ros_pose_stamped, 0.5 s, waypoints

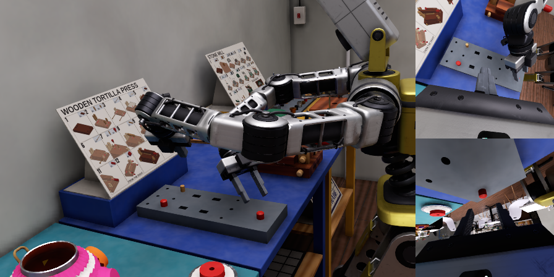R 345 183 100, -56 44 -71, -62 -79 0, 50. L 520 238 237, 0 -64 -77, -100 0 0, 0. Base. Camera 41 1215 643, 36 -87 -33, -93 -35 -9
right_pose: {position: {x: 0.3447, y: 0.1833, z: 0.0998}, orientation: {x: -0.873, y: 0.303, z: 0.362, w: 0.124}}
right_gripper: {position: 0.0504}
left_pose: {position: {x: 0.5197, y: 0.2383, z: 0.2373}, orientation: {x: 0.665, y: -0.664, z: 0.244, w: 0.241}}
left_gripper: {position: 0.0000}
base: {forward: 0.0000, left: 0.0000, turn_left: 0.000}

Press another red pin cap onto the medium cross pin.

right_pose: {position: {x: 0.3302, y: 0.1945, z: 0.0547}, orientation: {x: -0.874, y: 0.302, z: 0.360, w: 0.125}}
base: {forward: 0.0000, left: -0.0001, turn_left: 0.000}
